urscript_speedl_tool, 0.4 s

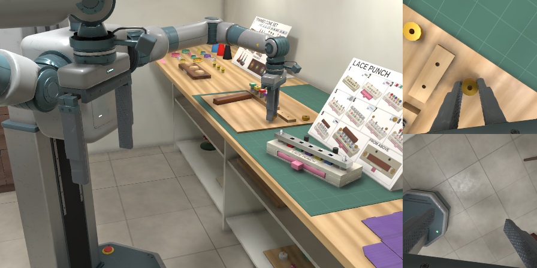R -162 310 635, 0 100 0, -35 0 -94, 128. L 265 549 1481, 0 100 0, -51 0 -86, 29. Base. Camera 1382, 0 39 92, 100 0 0

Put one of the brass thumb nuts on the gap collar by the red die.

speedl(in_tool([0.000, 0.000, 0.000, 0.00, 0.00, 0.00]), a=5) # right
rq_move(0) # right
speedl(in_tool([0.083, 0.153, -0.087, -0.01, 0.00, -0.51]), a=5) # left
rq_move(255) # left
set_base([0.000, 0.000, 0.000])
